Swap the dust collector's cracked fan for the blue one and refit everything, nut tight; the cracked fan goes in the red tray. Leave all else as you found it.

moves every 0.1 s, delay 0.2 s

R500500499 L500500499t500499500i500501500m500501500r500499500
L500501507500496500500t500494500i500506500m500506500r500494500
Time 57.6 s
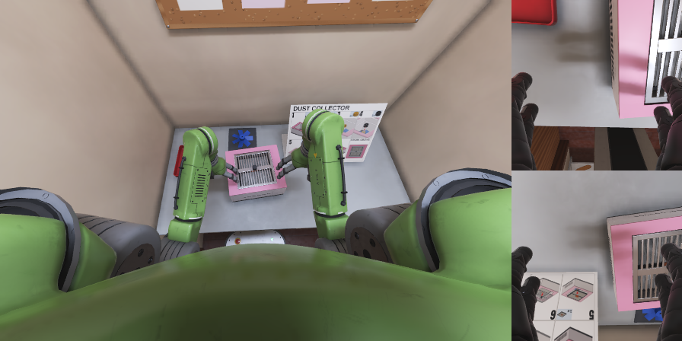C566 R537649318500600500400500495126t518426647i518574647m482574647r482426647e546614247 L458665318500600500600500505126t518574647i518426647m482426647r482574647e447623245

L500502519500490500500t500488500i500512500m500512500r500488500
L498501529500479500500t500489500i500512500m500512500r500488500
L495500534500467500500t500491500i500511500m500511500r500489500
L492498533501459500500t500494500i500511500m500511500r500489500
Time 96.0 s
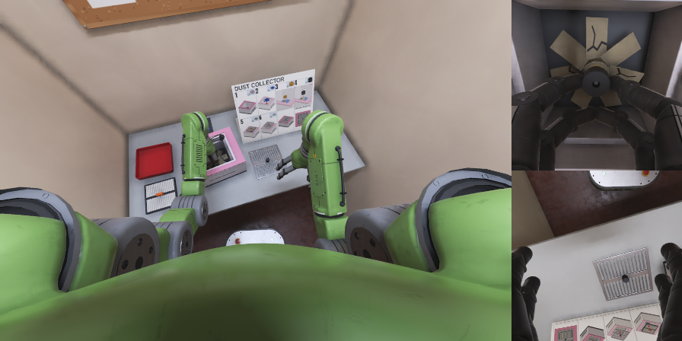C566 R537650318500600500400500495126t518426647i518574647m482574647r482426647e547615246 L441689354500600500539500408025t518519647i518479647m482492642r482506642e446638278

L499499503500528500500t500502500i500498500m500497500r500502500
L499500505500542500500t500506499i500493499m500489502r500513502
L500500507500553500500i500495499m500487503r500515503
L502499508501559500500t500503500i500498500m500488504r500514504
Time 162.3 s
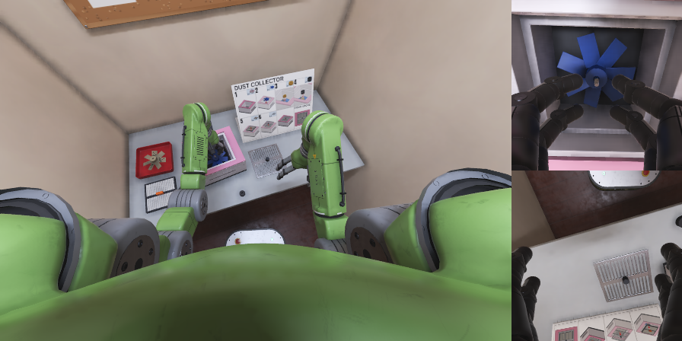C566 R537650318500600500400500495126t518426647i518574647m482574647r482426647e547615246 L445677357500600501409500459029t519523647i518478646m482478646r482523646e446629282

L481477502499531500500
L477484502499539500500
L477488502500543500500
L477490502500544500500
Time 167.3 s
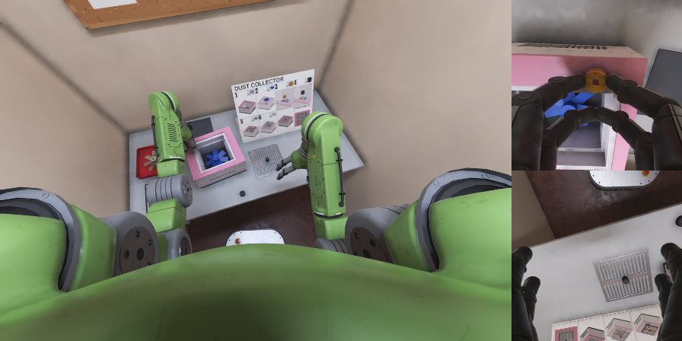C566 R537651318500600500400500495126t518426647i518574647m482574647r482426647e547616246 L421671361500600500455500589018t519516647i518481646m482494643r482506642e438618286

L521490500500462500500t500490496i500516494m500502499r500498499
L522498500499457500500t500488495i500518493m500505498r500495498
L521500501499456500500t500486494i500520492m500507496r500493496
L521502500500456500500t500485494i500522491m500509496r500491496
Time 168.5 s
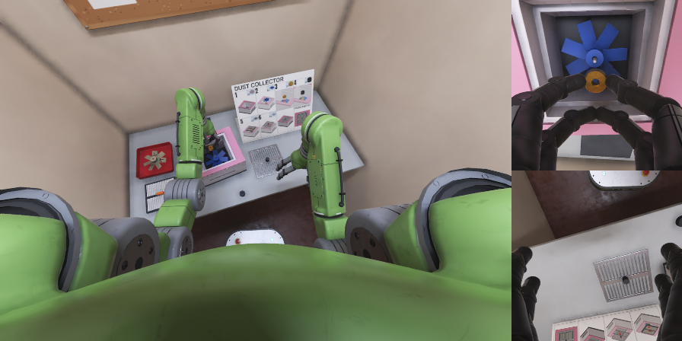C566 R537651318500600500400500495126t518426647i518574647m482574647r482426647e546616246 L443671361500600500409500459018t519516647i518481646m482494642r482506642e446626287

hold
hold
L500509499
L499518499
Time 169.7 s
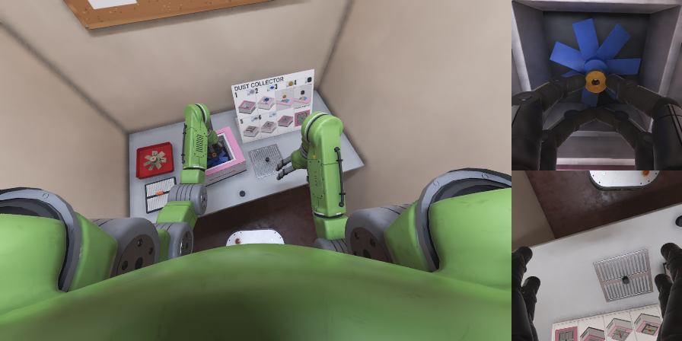C566 R537651318500600500400500495126t518426647i518574647m482574647r482426647e547616246 L443688361500600499409500459018t519516647i518481646m482494642r482506642e446631285

hold
hold
L500504499
L500509499
L500510499
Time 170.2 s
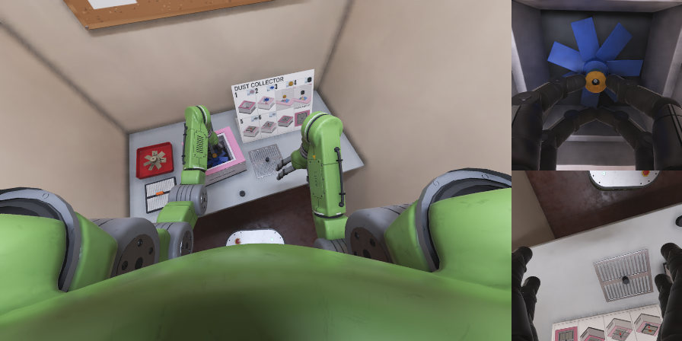C566 R537651318500600500400500495126t518426647i518574647m482574647r482426647e547616246 L443689361500600500409500459018t519516647i518481646m482494642r482506642e446632285

L500507499
L500504499
hold
hold
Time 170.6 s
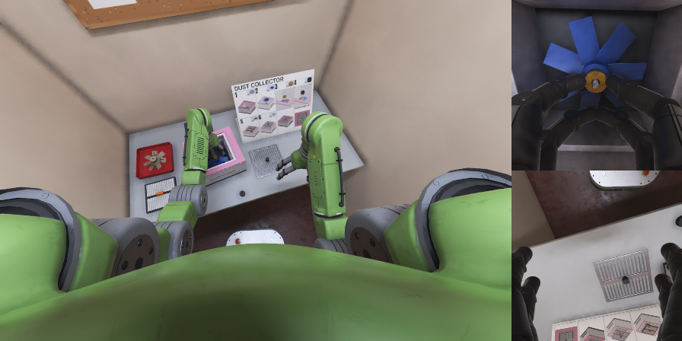C566 R537651318500600500400500495126t518426647i518574647m482574647r482426647e547616246 L443693361500600500409500459018t519516647i518482646m482494642r482506642e446633284

hold
Lt500489495i500516494m500506497r500494497
Lt500496498i500506498m500502499r500498499
Lt500501500i500499500m500499500r500501500
Lt500501500i500499500m500499500r500501500
Lt500502500i500498500m500498500r500502500
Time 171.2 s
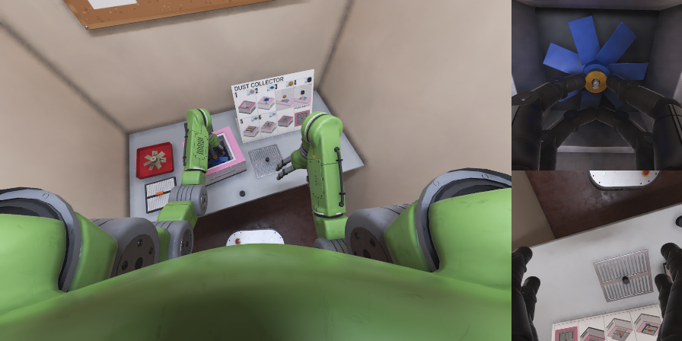C566 R537651318500600500400500495126t518426647i518574647m482574647r482426647e546616247 L443693362500600500409500459020t519517646i518481646m482493643r482507643e446633285

Lt500502500i500498500m500498500r500502500
Lt500506500i500495500m500492501r500508501
Lt500506500i500494500m500488503r500512503
Li500496500m500487503r500513503
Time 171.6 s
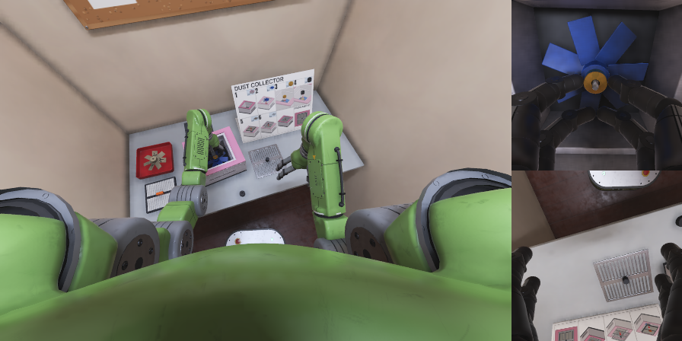C566 R537651318500600500400500495126t518426647i518574647m482574647r482426647e547616246 L443693361500600500409500459026t519520647i518478647m482490643r482510643e446633284

Li500499500r500510502
L500498499i500502500m500494501r500506501
L500490499m500497501
L500480499r500502501
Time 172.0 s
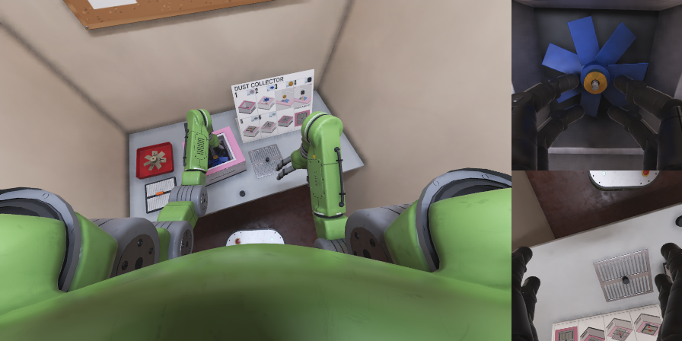C566 R537651318500600500400500495126t518426647i518574647m482574647r482426647e547616246 L443693361500600500409500459034t519524647i518474647m482478646r482523646e446633284

L500471500
L500465499
L501461499
L502459498
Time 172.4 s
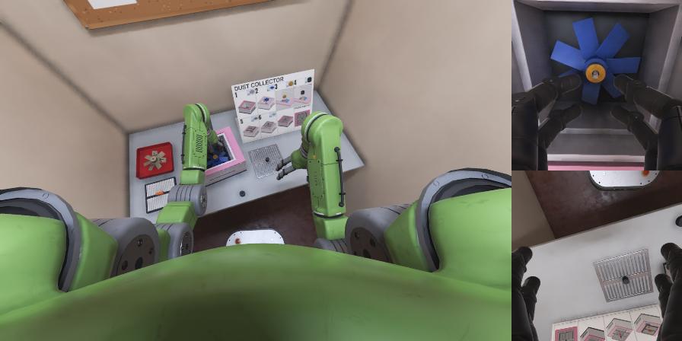C566 R537651318500600500400500495126t518426647i518574647m482574647r482426647e547616246 L443683361500600500409500459033t519524647i518476647m482476647r482525647e446630285

L506465493500499500500
L511474486
L517485477
L522492470499499500500
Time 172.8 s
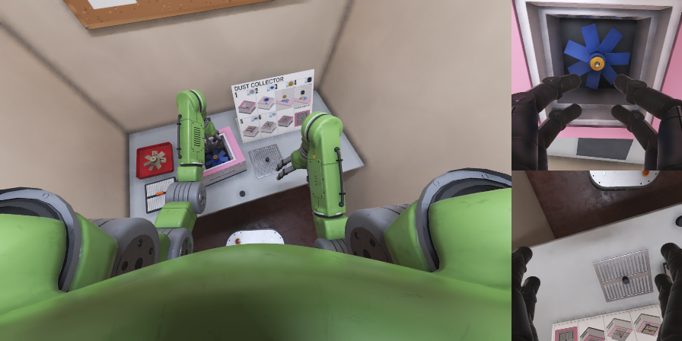C566 R537651318500600500400500495126t518426647i518574647m482574647r482426647e547616246 L445668359500600501409500458033t519524647i518476647m482476647r482525647e447627284

L528498464
L532500460499498500500
L534501457499498500500
L533502457499498500500
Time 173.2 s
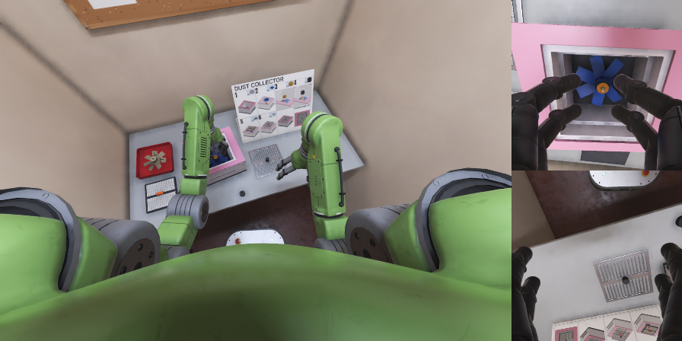C566 R537651318500600500400500495126t518426647i518574647m482574647r482426647e547616247 L456666345500600501410500457033t519524647i518476647m482476647r482525647e450629272

L530508461499498499500
L527517465499498499500
L523527470
L520533474499499500500
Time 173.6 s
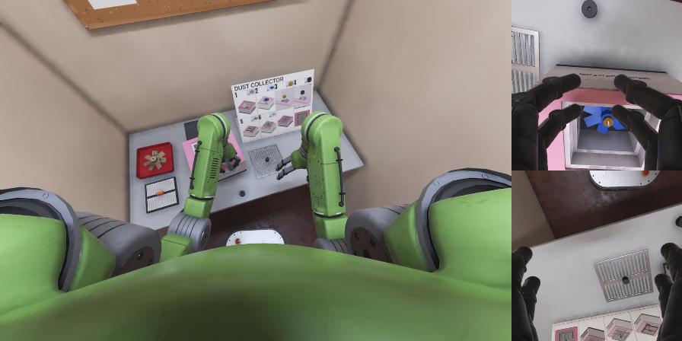C566 R537651318500600500400500495126t518426647i518574647m482574647r482426647e546616247 L468670330500600501411500454033t519524647i518476647m482476647r482525647e450633259

L516533479
L514529481
L511523485
L508517488
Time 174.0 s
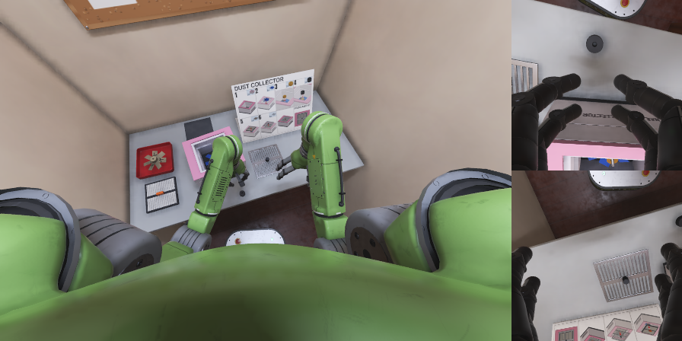C566 R537651318500600500400500495126t518426647i518574647m482574647r482426647e546616247 L476683320499600500412499453033t519524647i518476647m482476647r482525647e449640251

L504509493500499499500
hold
L500500499
hold
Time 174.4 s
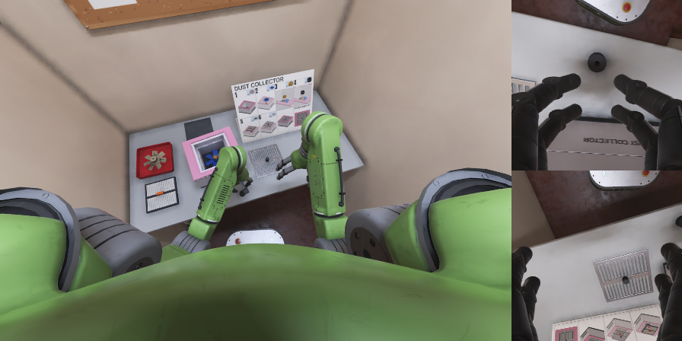C566 R537651318500600500400500495126t518426647i518574647m482574647r482426647e546616247 L478687318500600500412500452033t519524647i518476647m482476647r482525647e448642249

L500502499t500503500i500497500m500497500r500503500
L500509499
L500517498m500497500
L500524498
L501527498
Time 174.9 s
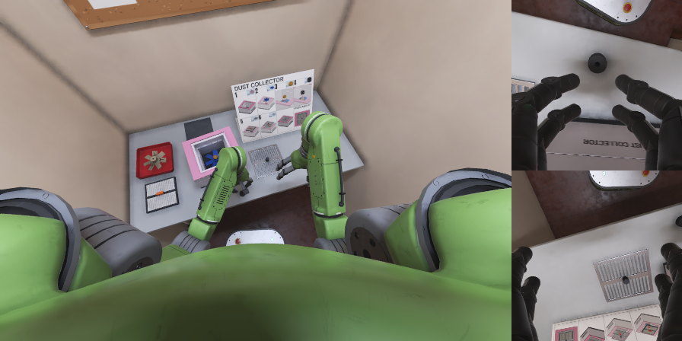C566 R537651318500600500400500495126t518426647i518574647m482574647r482426647e546616247 L478690318500600500412500452037t519527647i518474647m482474647r482527647e448642248

L500526498
L500522499
L500517499
L500512499
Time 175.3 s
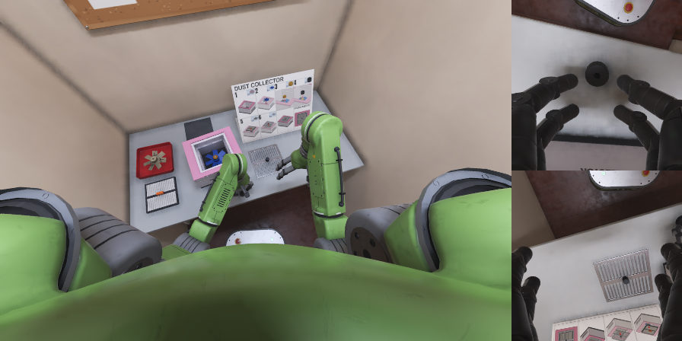C566 R537651318500600500400500495126t518426647i518574647m482574647r482426647e546616247 L478701317500600499412500452039t519527647i518473647m482473647r482527647e447644247

L500506499
hold
hold
hold
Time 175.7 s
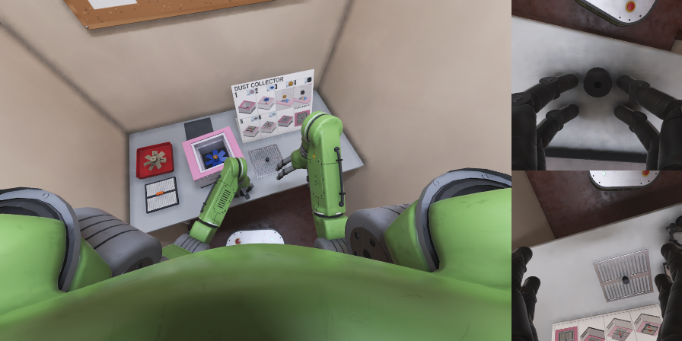C566 R537651318500600500400500495126t518426647i518574647m482574647r482426647e546616247 L478705317500600500412500452038t519527647i518473647m482473647r482528647e447644247

Lt500494500i500506500m500505500r500494500
Lt500489500i500511500m500511500r500489500
Lt500488500i500512500m500512500r500488500
Lt500495500i500505500m500507500r500489500
Lt500501500i500500499m500505500r500495500
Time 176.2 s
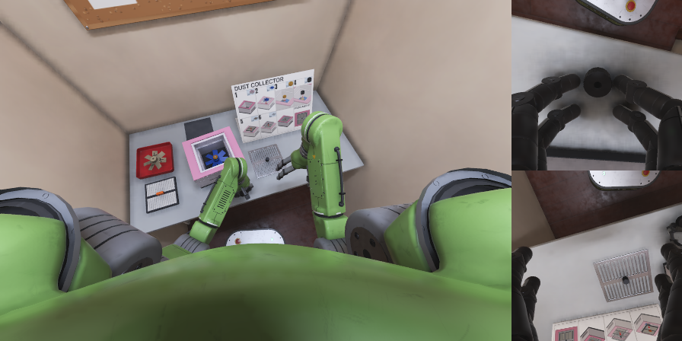C566 R537651318500600500400500495126t518426647i518574647m482574647r482426647e546616247 L478705317500600500412500452025t519520647i518479647m482479647r482522647e447644247

Lt500494498i500507498m500504499r500496499
Lt500487495i500518494m500514494r500488494
Lt500481492i500527489m500522489r500479489
Lt500480491i500529487m500521489r500480489
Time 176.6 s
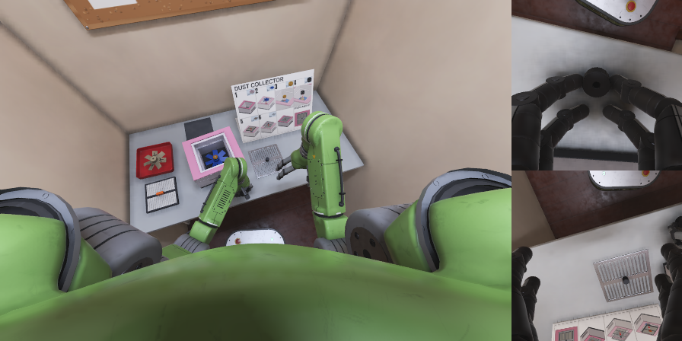C566 R537651318500600500400500495126t518426647i518574647m482574647r482426647e546616247 L478705317500600500412500452024t519519647i518479647m482486646r482514646e447644247

Lt500480492m500514493r500486493
hold
hold
L499493499
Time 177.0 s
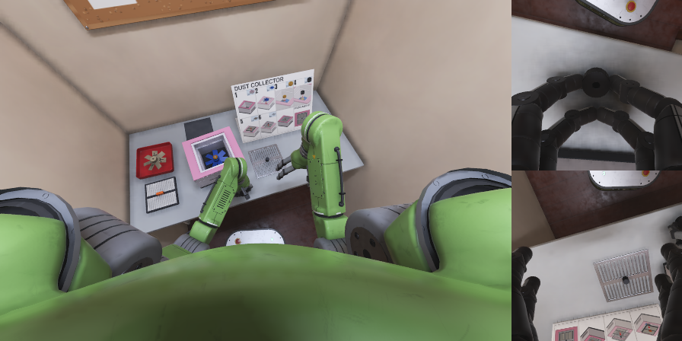C566 R537651318500600500400500495126t518426647i518574647m482574647r482426647e546616247 L478705317500600500412500452021t519517646i518480647m482495642r482506642e447644247

L499484500
L499474502
L497469503
L493464508500499500500
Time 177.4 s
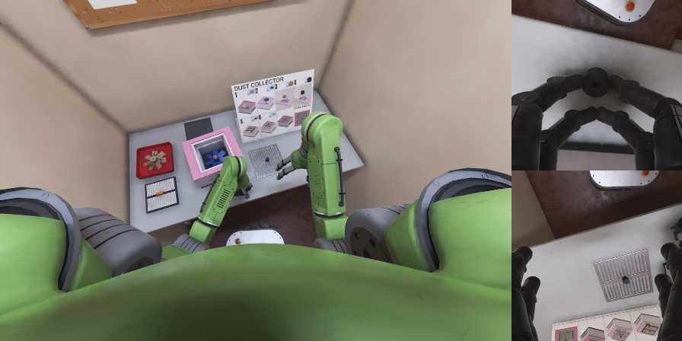C566 R537651318500600500400500495126t518426647i518574647m482574647r482426647e546616247 L478699317500600500412500452021t519517647i518480647m482495642r482506642e447644247

L489460513500498500500
L485458517500496501500
L482457521500495501500
L479458525499494500500
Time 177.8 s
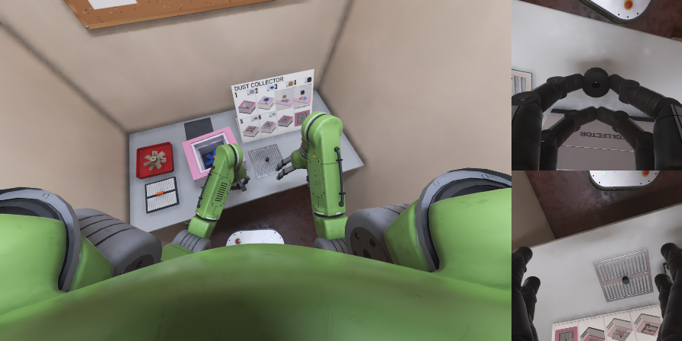C566 R537651318500600500400500495126t518426647i518574647m482574647r482426647e546616247 L474684322500600500413501450021t519517647i518480647m482495642r482506642e449641252

L477462528499493500500
L473471532500491501500
L469481536500490501500
L467490538500489501500
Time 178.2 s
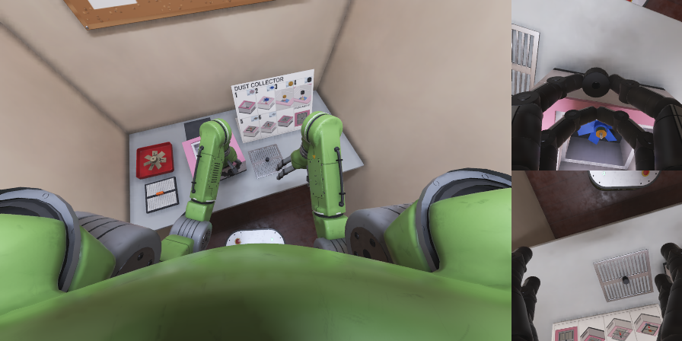C566 R537651318500600500400500495126t518426647i518574647m482574647r482426647e546616247 L464669334500600500419500441021t519517647i518480647m482495642r482506642e450633263

L467496539501489501500
L468499537501490500500
L471500533501492500500
L476502527501494501500
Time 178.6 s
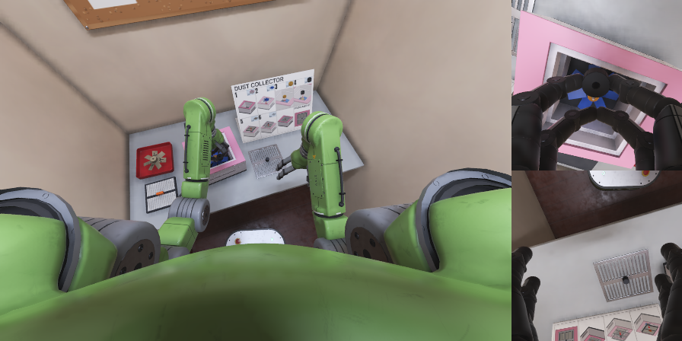C566 R537651318500600500400500495126t518426647i518574647m482574647r482426647e546616247 L451666350501600499429500430021t519517647i518480647m482495642r482506642e448630278

L481505521501495501500
L487510514
L492511508501498500500
L497507503
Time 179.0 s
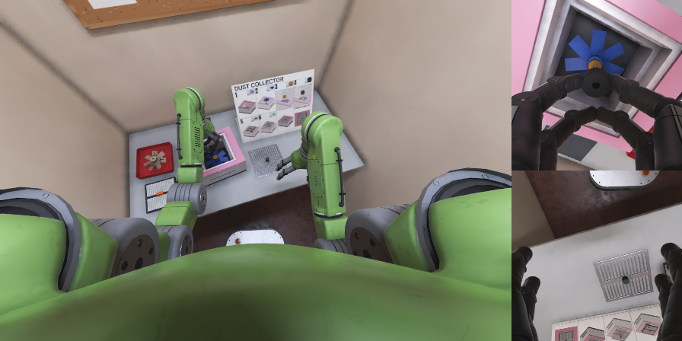C566 R537651318500600500400500495126t518426647i518574647m482574647r482426647e547616246 L442669359500600499434499425021t519517647i518480647m482495642r482506642e446629286

L499502501
hold
hold
L501509498
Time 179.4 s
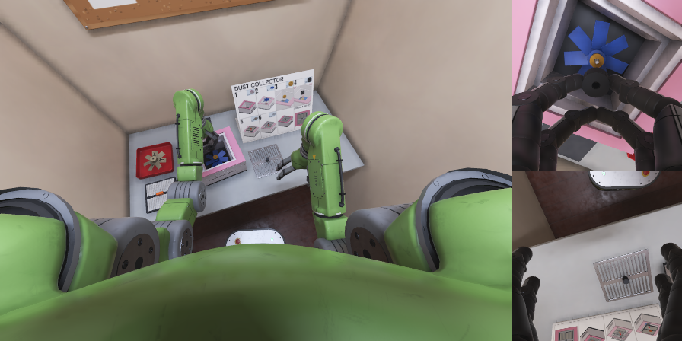C566 R537651318500600500400500495126t518426647i518574647m482574647r482426647e547616246 L441671360500600500435500424021t519517647i518480647m482495642r482506642e445630287

L501519497
L500527497
L500528499
L500527499
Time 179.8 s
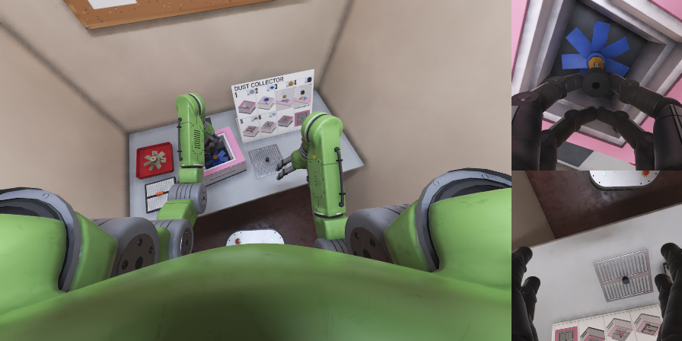C566 R537651318500600500400500495126t518426647i518574647m482574647r482426647e547616246 L442677360500600499435500424021t519517647i518480647m482495642r482506642e445633285

L500523499
L500518499
L500512499
L500506498
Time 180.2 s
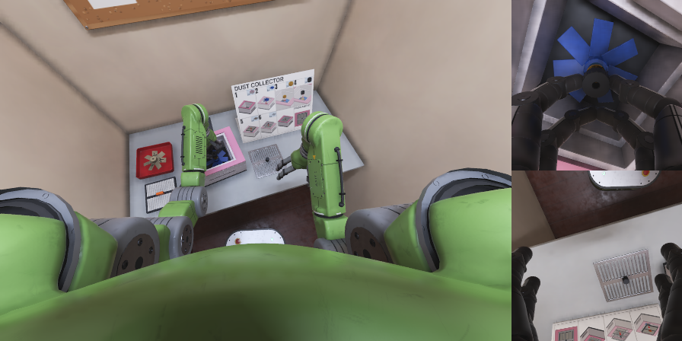C566 R537651318500600500400500495126t518426647i518574647m482574647r482426647e547616246 L442688360500600499435500424021t519517647i518480647m482495642r482506642e445635284

hold
L500500499
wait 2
L500500500501503500500
L501500501500507500500
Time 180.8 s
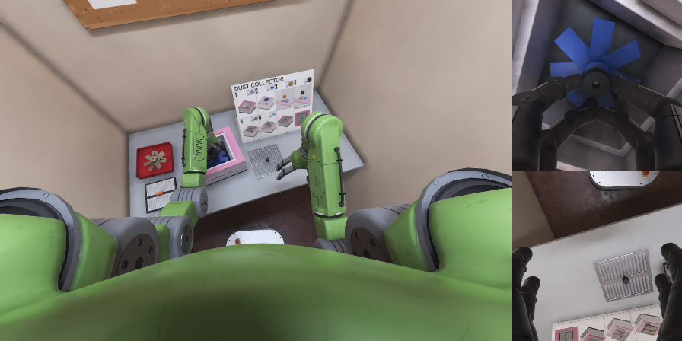C566 R537651318500600500400500495126t518426647i518574647m482574647r482426647e546616247 L442689360500600500435500424021t519517647i518480646m482495642r482506642e445636284

L502500502500516500500
L503500503500527500500
L505500503501540500500
L507500503501550500500
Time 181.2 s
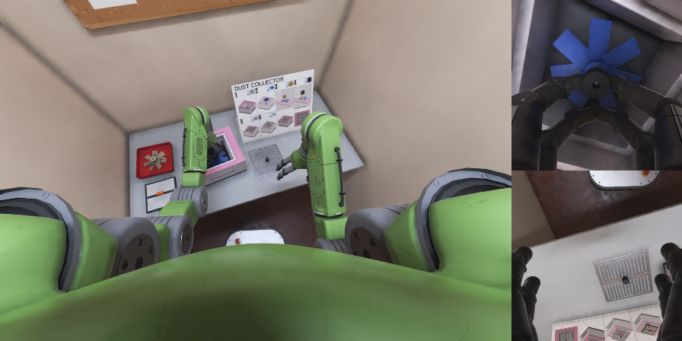C566 R537651318500600500400500495126t518426647i518574647m482574647r482426647e547616247 L442689361500600500423500436021t519518647i518480646m482495642r482506642e446635285

L509500501500556500500
L509500500500557500500
L509500498501558500500
L509500496501557500500
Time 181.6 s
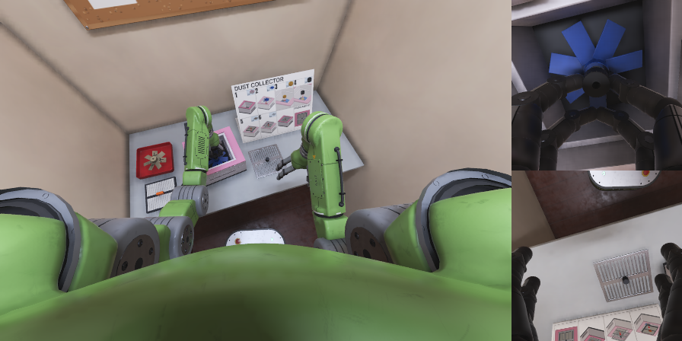C566 R537651318500600500400500495126t518426647i518574647m482574647r482426647e547616247 L445689362500600500400500502021t519518647i518480646m482495642r482506642e447634285

L508500494500557500500
L507500493500557500500
L505500491500558500500
L504500490500557500500
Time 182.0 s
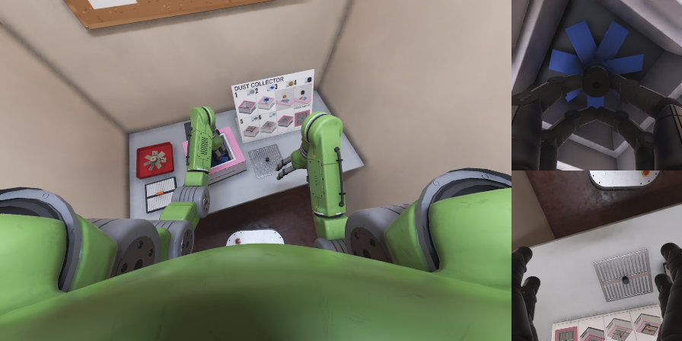C566 R537651318500600500400500495126t518426647i518574647m482574647r482426647e547616247 L448689360500600500433500574021t519518647i518480646m482495642r482506642e448634283

L502500490500557500500
L500500490500557500500
L498500490500557500500
L496500490500557500500
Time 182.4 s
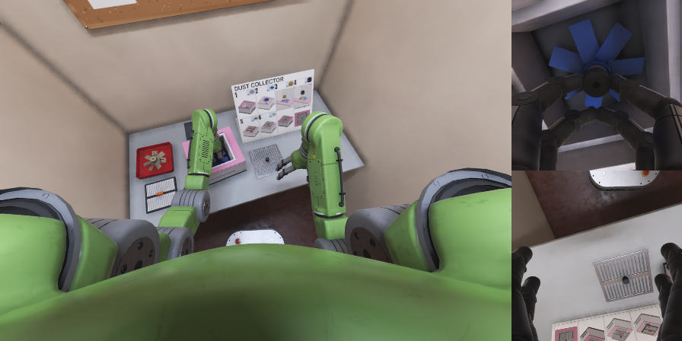C566 R537651318500600500400500495126t518426647i518574647m482574647r482426647e547616246 L449689357500600500509500600021t519518647i518480646m482495642r482506642e448633279

L495500492500557500500
L493500493500557500500
L492500494500557500500
L491500496499557500500
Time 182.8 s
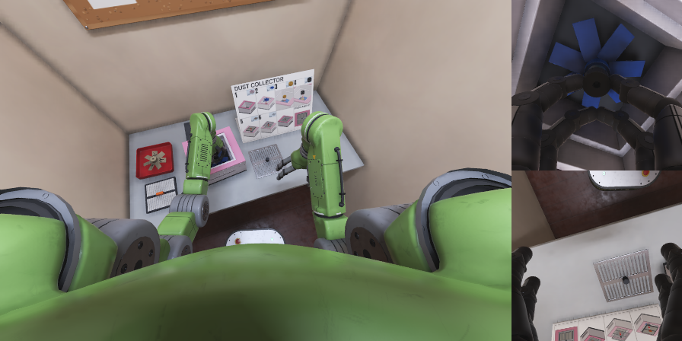C566 R537651318500600500400500495126t518426647i518574647m482574647r482426647e546616246 L448689354500600501579500562021t519518647i518481646m482495642r482506642e447633276

L491500498499557500500
L491500499500556500500
L492500500501547500500
L494500501500534501500
